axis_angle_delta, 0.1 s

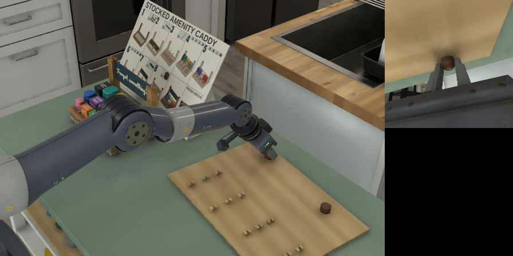R 873 -6 26, 57 -7 -82, 12 99 0, 25. Base. Camera -37 -793 963, 51 63 -59, 78 -63 0

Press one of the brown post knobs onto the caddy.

position: 0.0 0.0 0.3; rotation: 0.46 -0.89 0.08 0.1; gripper: 0.0
base: 0.0 0.0 0.0
